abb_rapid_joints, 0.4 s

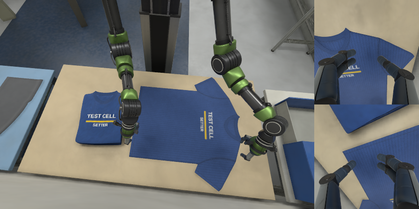R joints -20 19 81 -22 -66 -145, 622 -63 138, -1 0 -100, -98 21 1, 49, tips 0 -34 146, 12 32 147, -12 32 147. L joints 35 32 60 31 -66 127, 622 538 137, -1 0 -100, 98 -21 -1, 50, tips 0 34 145, 12 -33 147, -12 -33 147. Torso joints 743. Base. Camera 770 87 942, -39 -4 -92, -13 99 1
T_ROB_R: MoveAbsJ [-19.9,18.8,80.9,-21.6,-66.0,-145.2], vmax, fine, tool0;
T_ROB_R: g_MoveTo 49.2;
T_ROB_R: Set_thumb [0.0,-33.9,145.7];
T_ROB_R: Set_index [11.5,32.4,146.9];
T_ROB_R: Set_middle [-11.5,32.4,146.9];
T_ROB_L: MoveAbsJ [35.1,32.2,59.8,30.9,-65.8,126.7], vmax, fine, tool0;
T_ROB_L: g_MoveTo 50.0;
T_ROB_L: Set_thumb [0.0,34.1,145.4];
T_ROB_L: Set_index [11.5,-33.0,146.7];
T_ROB_L: Set_middle [-11.5,-33.0,146.7];
Set_torso [743.1];
Set_base [0.0,0.0,0.0];

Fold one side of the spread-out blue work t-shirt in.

T_ROB_R: MoveAbsJ [-19.9,18.9,80.3,-21.7,-65.5,-145.0], vmax, fine, tool0;
T_ROB_R: g_MoveTo 49.7;
T_ROB_R: Set_thumb [0.0,-34.0,145.6];
T_ROB_R: Set_index [11.5,32.8,147.0];
T_ROB_R: Set_middle [-11.5,32.8,147.0];
T_ROB_L: MoveAbsJ [35.1,32.2,59.4,31.0,-65.4,126.5], vmax, fine, tool0;
T_ROB_L: g_MoveTo 50.7;
T_ROB_L: Set_thumb [0.0,34.4,145.8];
T_ROB_L: Set_index [11.5,-33.5,147.0];
T_ROB_L: Set_middle [-11.5,-33.5,147.0];
Set_torso [699.8];
